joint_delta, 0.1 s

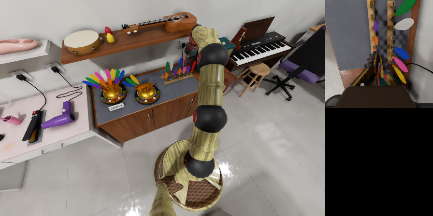R joints 22 37 15 56 5 63 -119, 775 -269 184, 17 2 -98, 98 10 18, 5. Torso joints 33. Base. Camera 43 169 809, 49 -15 -86, -29 -96 0

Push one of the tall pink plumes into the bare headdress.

R502490497502506499497495 B500500500
